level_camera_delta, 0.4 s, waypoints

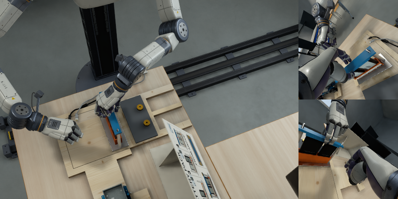R -232 1165 500, 47 88 -9, 87 -47 -16, 0, tips 21 45 80, 17 48 124, 6 44 74, -10 40 66, -23 39 60. L -125 1159 601, 8 98 -20, 93 0 36, 34, tips 15 -22 124, 24 -71 126, 7 -71 126, -10 -40 61, -21 -39 55. Camera 1340, 2 87 49, 100 -2 0

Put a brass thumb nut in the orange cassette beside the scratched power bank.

R500500500t500500500i500500501m500500500r500500500l500500500 L500457500500500500504t500502500i500498500m500498500r500500505l500500503
